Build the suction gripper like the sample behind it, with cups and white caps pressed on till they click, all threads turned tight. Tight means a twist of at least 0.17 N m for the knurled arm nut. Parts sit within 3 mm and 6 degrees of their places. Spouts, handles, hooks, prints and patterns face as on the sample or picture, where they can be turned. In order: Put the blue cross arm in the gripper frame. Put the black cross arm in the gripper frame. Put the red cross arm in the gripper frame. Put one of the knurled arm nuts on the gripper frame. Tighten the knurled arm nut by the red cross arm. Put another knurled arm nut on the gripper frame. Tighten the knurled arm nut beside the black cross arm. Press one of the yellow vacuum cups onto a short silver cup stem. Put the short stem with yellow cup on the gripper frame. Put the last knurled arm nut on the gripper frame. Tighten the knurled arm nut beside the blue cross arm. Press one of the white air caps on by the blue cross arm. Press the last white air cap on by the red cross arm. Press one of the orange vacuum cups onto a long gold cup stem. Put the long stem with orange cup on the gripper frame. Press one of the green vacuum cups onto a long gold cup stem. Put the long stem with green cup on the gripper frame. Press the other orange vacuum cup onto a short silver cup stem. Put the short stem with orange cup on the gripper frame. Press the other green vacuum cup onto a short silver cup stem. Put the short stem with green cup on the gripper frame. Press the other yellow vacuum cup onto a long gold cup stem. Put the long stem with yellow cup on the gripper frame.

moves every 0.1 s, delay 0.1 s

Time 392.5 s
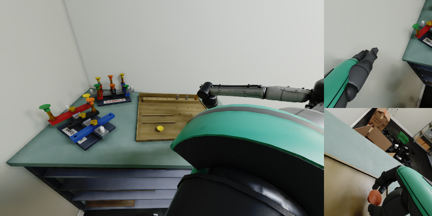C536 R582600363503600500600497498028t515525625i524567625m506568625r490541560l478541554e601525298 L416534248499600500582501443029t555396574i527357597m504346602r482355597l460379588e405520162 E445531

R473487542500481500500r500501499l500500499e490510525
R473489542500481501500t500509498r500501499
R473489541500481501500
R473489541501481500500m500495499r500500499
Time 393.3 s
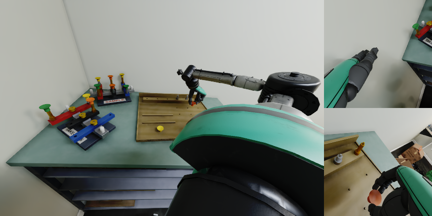C536 R559591398502600499586499550028t515525624i524568625m506568626r490542558l478541553e589532319 L416534248499600499582501443029t555396574i527357597m504346602r482355597l461380588e405520161 E445531

R473491542501482500500
R472491542501482501500
R472492542501481501500
R476494538501483500500
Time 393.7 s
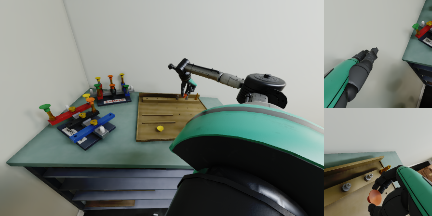C536 R547587415501600500570499571028t515525624i524568625m506568626r490542558l478541553e580538328 L416534248499600499582501443029t555396574i527357597m504346602r482355597l461379588e405520161 E445531

R481497530501486500500
R488499519501491500500
R495499509
hold
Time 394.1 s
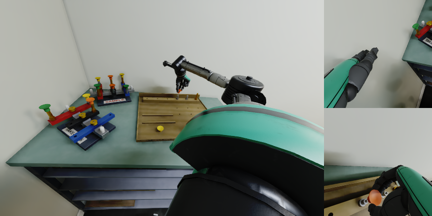C536 R542587424502600500560499580028t515525624i524568625m506568626r490542558l478541553e574541332 L416534248499600499582500443029t555396574i527357597m504346602r482355597l461379588e405520161 E445531

hold
hold
R500501499
R500504499
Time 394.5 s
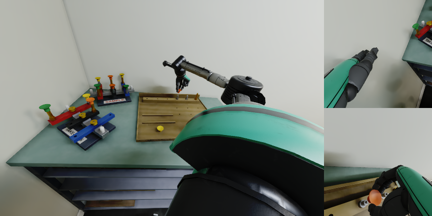C536 R542587424502600500560499580028t515525624i524568625m506568626r490542558l478541553e574541332 L416534248499600499582500443029t555396574i527357597m504346602r482355597l461379588e405520161 E445531

R500505498500500499500
R501505497
R501505497
R500505499
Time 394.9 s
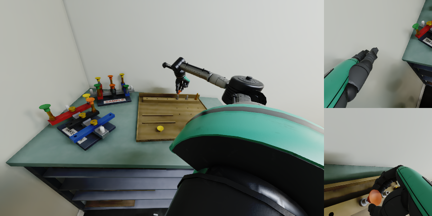C536 R542589423503600500560498580028t515525624i524568625m506568626r490542558l478541553e574541332 L416534248499600499582500443029t555396574i527357597m504346602r482355597l461379588e405520161 E445531

R500505500
R500506500
R500506500 Ll500501501
R500505500 Ll499498497
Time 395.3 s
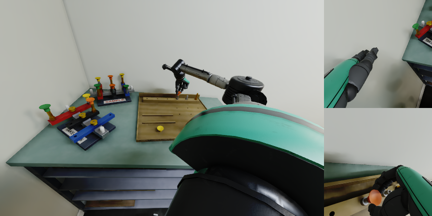C536 R542592423502600500560498580028t515525624i524568625m506568626r490542558l478541553e574541332 L416534248499600499582500443029t555396574i527357597m504346602r482355597l461379588e405520161 E445531

R500503499
hold
hold
hold
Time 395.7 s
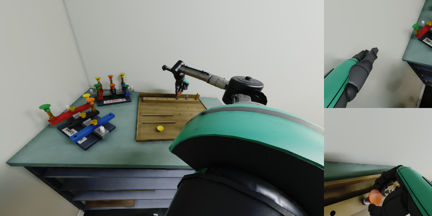C536 R542592423503600501560498580028t515525624i524568625m506568626r490542558l478541553e574541332 L416534248499600499582500443029t555396574i527357597m504346602r482355597l460379588e405520161 E445531

Rt501504499i499498500m500497499 Ll500498497
R500500500t500501500i500499500m500499500
Rt500499500i500501500m500501500
Rt500499500i500502500m500502500
Rt500498500i500503500m500503500
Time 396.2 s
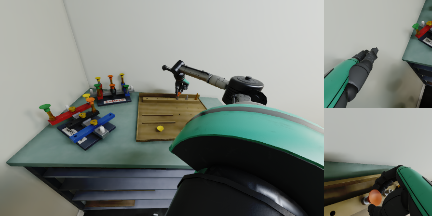C536 R542592423503600500560498580030t515524625i524568625m506569626r490542558l478541553e574541332 L416534248499600499582500443029t555396574i527357597m504346602r482355597l461380588e405520161 E445531

Rt500497500i500503500m500503500
Rt500495500i500505500m500506500r500500502l500500502
Rr500500503l501498503
Ri500503500m500503500r500499504l501498503
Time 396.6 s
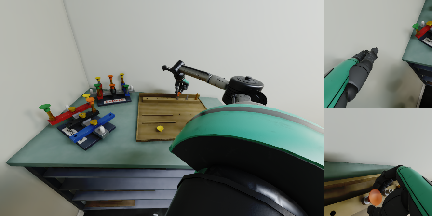C536 R542593423502600500560498580038t515520624i524573625m506574626r490542559l478541554e574541332 L416534248499600499582500443029t555396574i527357597m504346602r482355597l461380588e405520161 E445531

R501498500r500500504l501499503
R501495500r500500502l500499502
R500491499r500500502l500500502
R496491495r500500502l500500502
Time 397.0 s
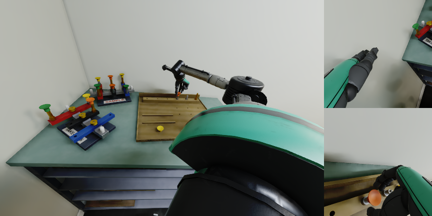C536 R542591423502600500560498580042t515518624i524575625m506576626r490542563l479539557e574541331 L416534248499600499582500443029t555396574i527357597m504346602r482355597l461380588e405520161 E445531

R493493491501500500500
R490496487502500501500r500500502
R490499485r500499501l500500501
R493503489
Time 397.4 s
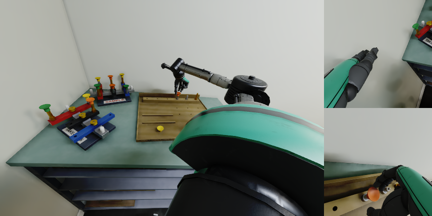C536 R539589419502600502560497580042t515518624i524575625m506576626r490541565l479539559e577540330 L416534248499600499582500443029t555396574i527357597m504346602r482355597l461379588e405520161 E445531

R497506496r500499501
R500511500
R502516501
R502521500i500501500m500501500
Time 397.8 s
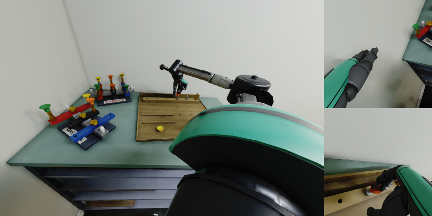C536 R538590418502600504560496580041t515518624i524574625m506574625r490540566l478539560e577539330 L416534248499600500582501443029t555396574i527357597m504346602r482355597l461379588e405520162 E445531

R502525500
R502525501i499502501
R502525501m500501502
Rm500502503
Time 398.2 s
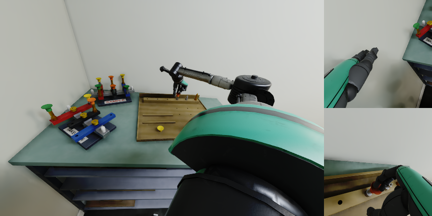C535 R538591419502600507560493580041t515518624i524574624m506574623r490540566l478539560e578540331 L416534248499600500582501443029t555396574i527357597m504346602r482355597l461379588e405520163 E445531

Ri499503502
R501522500i499504502
R500512501m500504504
R500502502i499504502
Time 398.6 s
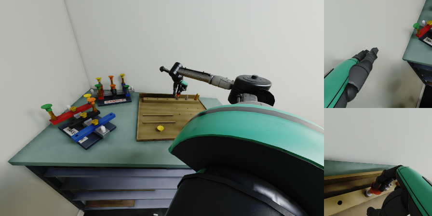C535 R538591419503600507560493580041t515518624i524574625m506575625r490540566l478539560e578539331 L416534248499600500582501443029t555396574i527357597m504346602r482355597l461379588e405520163 E445531

R502497504i499504502
R504495505i500503501m501503502 Ll500501501
R508496511i501499499 Ll499498497
R511499517i501497499m500501500
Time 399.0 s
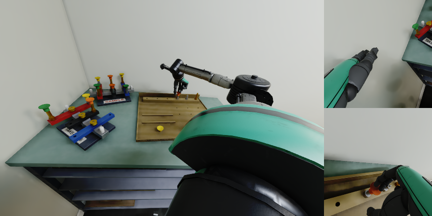C536 R539589420502600502560497580044t515518624i523578627m507577627r490540566l478539560e576540330 L416534248499600499582500443029t555396574i527357597m504346602r482355597l461380589e405520161 E445532

R508504512m500499498
R503508504m500498498
R500509500
R500507499 Ll500498497
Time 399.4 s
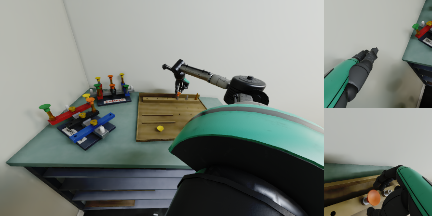C536 R541592423502600502560497580042t515518624i524575626m507576626r490540566l478539560e575541331 L416534248499600499582501443029t555396574i527357597m504346602r482355597l460379588e405520161 E445531

hold
hold
hold
Rt500506500i500493500m500494500
Rt500511500i500487500m500488500
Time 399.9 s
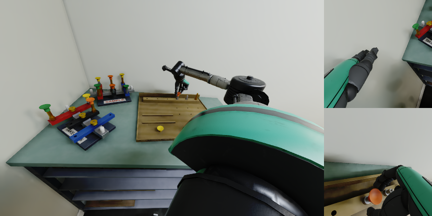C536 R541593423502600502560497580040t515519624i524574626m507575625r490540566l478539560e575541331 L416534248499600499582500443029t555396574i527357597m504346602r482355597l461380588e405520161 E445531

Rt500512500i500486500m500488500
Rt500511500i500493500m500488500
Rt500503499i499498499m499499499
Rt501509497i499497498m499498498r500500498l501501498
